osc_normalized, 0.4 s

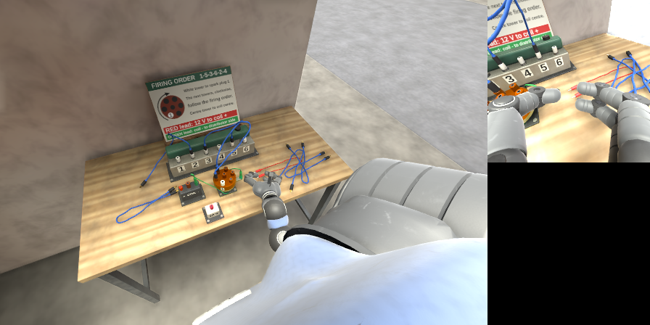R 521 -473 124, 77 -47 -43, -60 -77 -22, 24, tips 0 -24 158, 15 22 159, -15 22 159. Base. Head -38 50. Camera 111 -55 899, 51 -40 -77, -62 -78 0

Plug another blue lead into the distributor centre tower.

[0.096, -0.351, -0.164, 0.376, 0.415, -0.270, 0.67, 0.000, 0.000, 0.000, 0.000, 0.000, 0.000, 0.000, 0.000, 0.000, 0.000, 0.000, 0.000, 0.000, 0.000]
